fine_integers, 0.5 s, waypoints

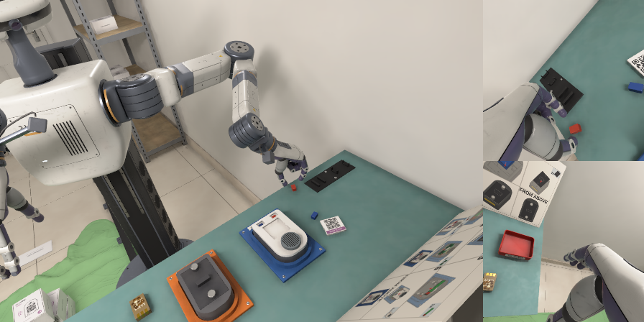R 450 36 267, 0 0 -100, 100 0 0, 96, tips 15 -12 123, 21 106 124, 4 106 125, -13 107 122, -28 104 102. L 199 580 38, 0 0 -100, 12 -99 0, 21, tips 15 -21 124, 15 -71 125, 7 -44 74, -10 -40 66, -22 -39 59. Base. Camera 864 425 631, -81 2 -59, 15 97 -17
45025,3599,26726,-22207,-22210,13,9600,1495,-1202,12307,2111,10563,12424,395,10632,12533,-1254,10667,12163,-2814,10435,10223,19862,58049,3792,-31338,-1874,50,2067,1524,-2144,12415,1534,-7059,12512,661,-4362,7366,-981,-4021,6592,-2152,-3871,5927,0,0,0

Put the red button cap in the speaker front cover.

44971,3562,26736,-22211,-22213,6,9600,1492,-1201,12307,2112,10562,12425,393,10631,12533,-1256,10666,12164,-2815,10434,10224,19848,58042,3333,-31334,-1909,17,2156,1525,-2131,12402,1541,-7246,12495,659,-4364,7377,-982,-4021,6692,-2102,-3834,5888,12,22,5
